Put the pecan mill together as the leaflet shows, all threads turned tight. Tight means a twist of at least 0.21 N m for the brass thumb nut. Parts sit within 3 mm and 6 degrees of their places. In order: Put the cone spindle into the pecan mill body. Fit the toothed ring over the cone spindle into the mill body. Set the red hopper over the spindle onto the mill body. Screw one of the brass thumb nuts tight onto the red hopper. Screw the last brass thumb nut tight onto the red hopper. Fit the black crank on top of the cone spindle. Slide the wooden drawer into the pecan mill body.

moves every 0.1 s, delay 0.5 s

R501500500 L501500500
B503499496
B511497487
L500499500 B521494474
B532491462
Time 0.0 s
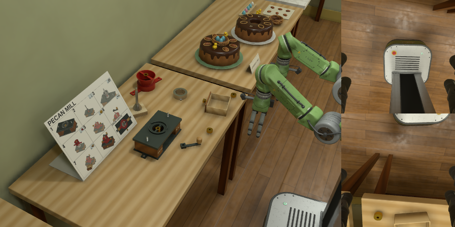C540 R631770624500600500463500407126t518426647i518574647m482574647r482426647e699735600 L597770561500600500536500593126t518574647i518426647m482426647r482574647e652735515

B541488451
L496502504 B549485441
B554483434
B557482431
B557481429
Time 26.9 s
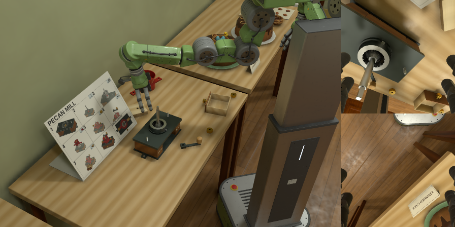C540 R666746687500600500403500477126t518426647i518574647m482574647r482426647e686712618 L476762597521598501493500600124t518570647i518431646m482430647r482570647e540704601

L497515567501500506500
L497515567500500506500
L496514566500500506500
L496515565501500506500
L497514562501500505500
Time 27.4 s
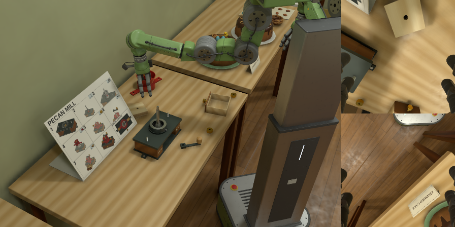C540 R666746687500600500403500477126t518426647i518574647m482574647r482426647e686712618 L474769632512599500493501600124t518570647i518431646m482430647r482570647e541711615

L498512555501500504500
L498508544
L498506531
L499503516
L500500504
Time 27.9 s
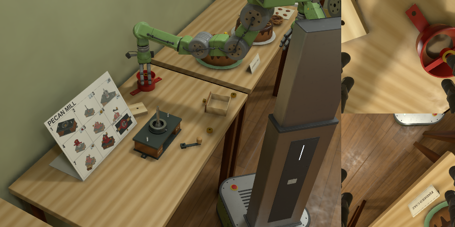C540 R666746687500600500403500477126t518426647i518574647m482574647r482426647e686712618 L472778667503600499493501600124t518570647i518431646m482430647r482570647e537712631

L501498499501500501500
hold
hold
hold
hold
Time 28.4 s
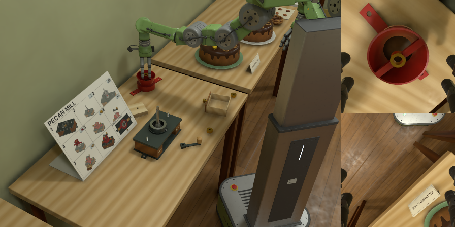C540 R666746687500600500403500477126t518426647i518574647m482574647r482426647e686712618 L471782684501600499493501600124t518570647i518431646m482430647r482570647e533707640

L500514498
L500528497
L501530497
L501523499
L501512499
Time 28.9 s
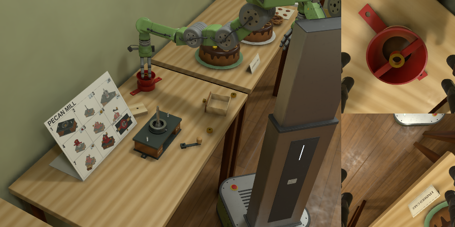C540 R666746687500600500403500477126t518426647i518574647m482574647r482426647e686712618 L471782684500600500493500600124t518570647i518431646m482430647r482570647e533707640

L501503500
hold
L502499499500500501500
hold
hold
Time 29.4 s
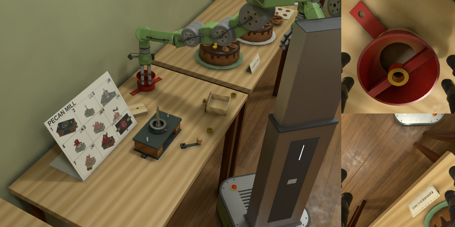C540 R666746687500600500403500477126t518426647i518574647m482574647r482426647e686712618 L470794683501600500493500600124t518570647i518431646m482430647r482570647e530707642

hold
hold
L501498499
hold
hold
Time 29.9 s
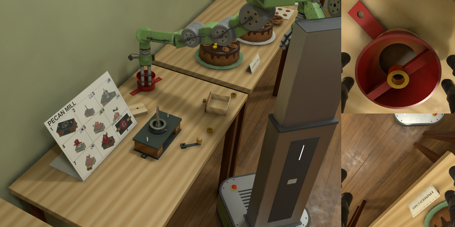C540 R666746687500600500403500477126t518426647i518574647m482574647r482426647e686712618 L470795683500600500493500600124t518570647i518431646m482430647r482570647e531708641

hold
Lt500494500i500506500m500506500r500494500
Lt500488500i500512500m500511500r500489500
Lt500488500i500512500m500512500r500488500
Lt500492500i500512500m500511500r500489500
Lt500495500i500505500m500510500r500490500
Lt500496500i500505500m500505500r500495500
Lt500495499i500504500m500504500r500496500
Lt500503500i500505500m500504500r500496500
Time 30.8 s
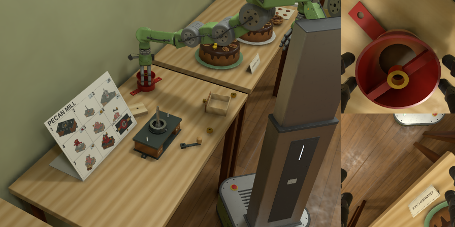C540 R666746687500600500403500477126t518426647i518574647m482574647r482426647e686712618 L470794683500600500493500600103t518560647i518441647m482440647r482560647e531708641

L501498499t500494501i500519500m500519500r500481500
Lt500483501i500533497m500533497r500467497
Lt500479500i500536496m500536496r500462496
Lt500483500i500530497m500530497r500466497
Lt500486501i500525498m500526498r500471498
Lt500489501i500522499m500522499r500475499
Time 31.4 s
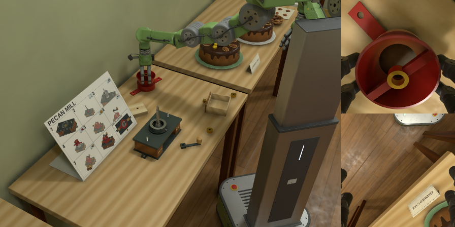C540 R666746687500600500403500477126t518426647i518574647m482574647r482426647e686712618 L470795683500600500493500600092t518555647i518447646m482448647r482553647e531708641

Lt499491500i500519499m500519499r500478499
Lt499493501i500516500m500516500r500481500
Lt499495501i500514500m500514500r500483500
L502497499t500496501i500512500m500512500r500485500
Li500511500m500512500
Lt500494500i500512500r500484500
Li500513500m500513499r500483500
Lt500493501m500514500r500482500
L502495498i500514500
L503490493i500513500
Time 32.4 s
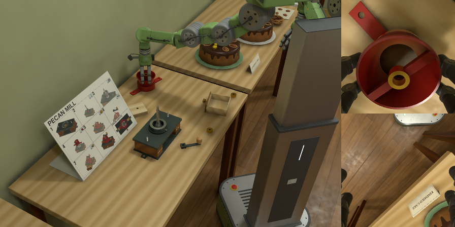C540 R666746687500600500403500477126t518426647i518574647m482574647r482426647e686712618 L470795683500600500493500600088t519555647i518450647m482451647r482553647e531708641

L504484486
L506477475
L508471464500499500500i500515500m500515500r500481500
L510467454500497500500
L511464448500496500500
L511463446500495499500
L511463445499495499500
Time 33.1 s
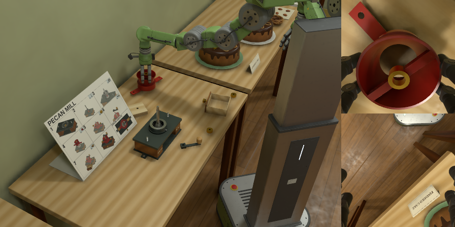C540 R666746687500600500403500477126t518426647i518574647m482574647r482426647e686712618 L471789678500600500493500600088t519555648i518450647m482451647r482553647e535713636

L511463445499495499500
L511464445499495499500t499493500
L511463445499495499500
L511463445499495499500
L511463444499495499500
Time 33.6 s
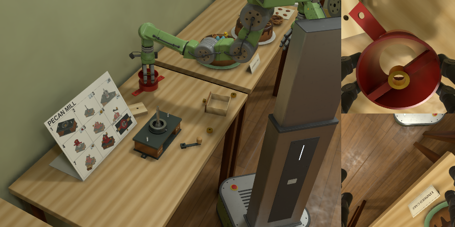C540 R666746687500600500403500477126t518426647i518574647m482574647r482426647e686712618 L476772652499600501486499599088t519555648i518450647m482451647r482553647e547718620

L511464444499495499500
L512466443499495499500
L512467442499495499500t500494501i500513500m500514500r500482500
L512471440499495499500e505484483
L512476439499495499500e502491483
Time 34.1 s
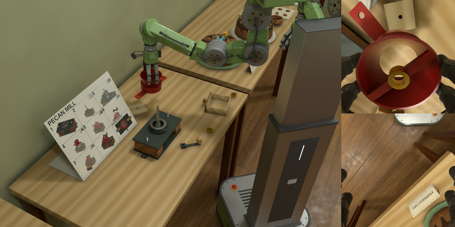C540 R666746687500600500403500477126t518426647i518574647m482574647r482426647e686712618 L481754624499600501478499597088t518554647i518450647m482451647r482552647e554712608

L512488441499496499500
L510499446499497499500
L508514460
L506525475499499500500
L504534488
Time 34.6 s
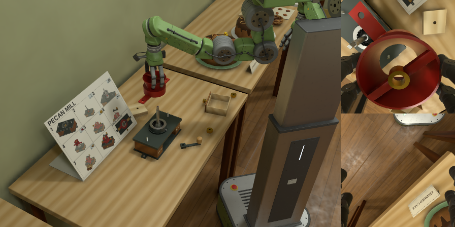C540 R666746687500600500403500477126t518426647i518574647m482574647r482426647e686712618 L487738591499600501468499595088t518555648i518450647m482450647r482552647e559703599

L503537496e506521501
L502532500e506513502
L501522500e505506501
L501510500
hold
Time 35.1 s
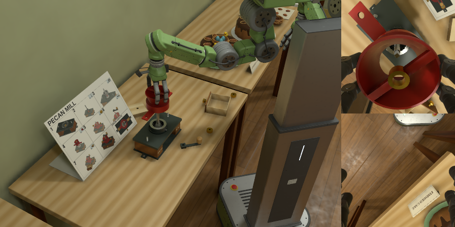C540 R666746687500600500403500477126t518426647i518574647m482574647r482426647e686712618 L489748576500600500466500594088t519555648i518450647m482450647r482552647e560710594

hold
hold
L501498500
hold
L501500501
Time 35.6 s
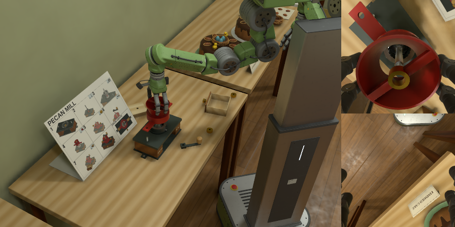C540 R666746687500600500403500477126t518426647i518574647m482574647r482426647e686712618 L489758576500600500466500594088t519555648i518450647m482450647r482552647e562714595

L501501501
L501502501
L501503500
L501504500
L501504500
L502504500
L502503500
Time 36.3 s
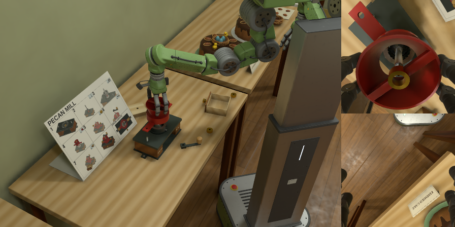C540 R666746687500600500403500477126t518426647i518574647m482574647r482426647e686712618 L489760576500600500466500594088t519555648i518450647m482450647r482552647e562714595

L502503500
L501503500
L501504500
L501504500
L501504500
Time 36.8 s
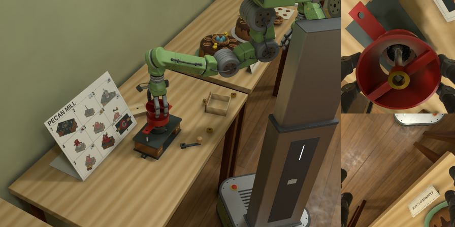C540 R666746687500600500403500477126t518426647i518574647m482574647r482426647e686712618 L489763576500600500466500594088t519555648i518450647m482450647r482552647e562716595

L501503500
L502503500
L502503500
L501504500
L501504500
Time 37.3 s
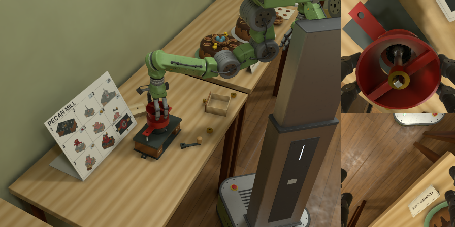C540 R666746687500600500403500477126t518426647i518574647m482574647r482426647e686712618 L489766576500600500466500594088t519555648i518450647m482450647r482552647e563718595

L501504500
L501503500
L501503500
L502504500
L502504500
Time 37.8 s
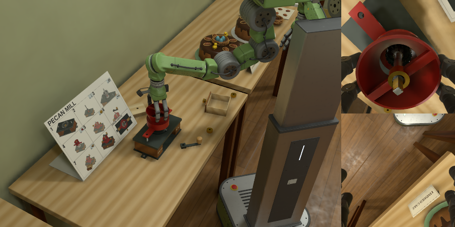C540 R666746687500600500403500477126t518426647i518574647m482574647r482426647e686712618 L489769576500600500466500594088t519555648i518450647m482450647r482552647e563719595

L501503500
L501503499
L501504499
L502504500
L502503500
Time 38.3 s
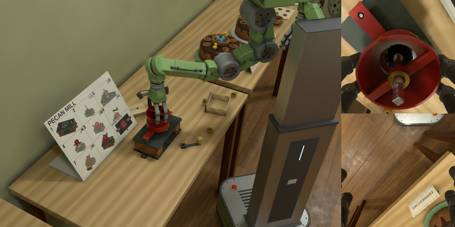C540 R666746687500600500403500477126t518426647i518574647m482574647r482426647e686712618 L489772576500600500466500594088t519555648i518450647m482450647r482552647e563721595

L502503500
L501502500
hold
hold
hold
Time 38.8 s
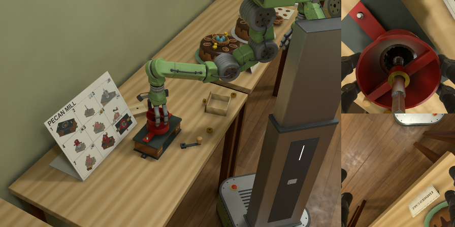C540 R666746687500600500403500477126t518426647i518574647m482574647r482426647e686712618 L489775576500600500466500594088t519555648i518450647m482450647r482552647e564722595

hold
hold
L501499501
hold
Li501514500m501515500r501481500
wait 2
L501501500t500496500i500508500m500508500r500489500
Lt500499500i500501500m500501500r500499500
Lt500501500i500499500m500499500r500501500
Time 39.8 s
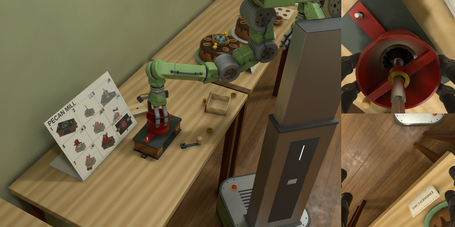C540 R666746687500600500403500477126t518426647i518574647m482574647r482426647e686712618 L489776576500600500466500594088t518555648i518450647m482450647r482552647e563722595

Lt500502500i500499500m500499500r500502500
Lt500503500i500498500m500498500r500502500
L501499500t500503500i500498500m500498500r500503500
Lt500507500i500490500m500490500r500507500
Lt500509499i500486500m500486500r500512500
Lt500508499
hold
Lt500501500m500497500
hold
Li500499500
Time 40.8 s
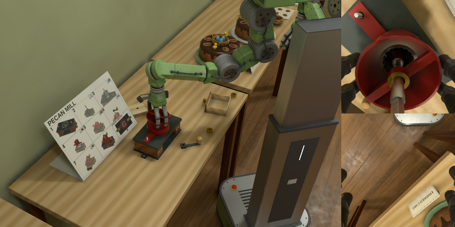C540 R666746687500600500403500477126t518426647i518574647m482574647r482426647e686712618 L489776576500600500466500594103t519561647i518443647m482443647r482559647e563722595

hold
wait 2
L501489500
L500479500
L494478498
L487482496
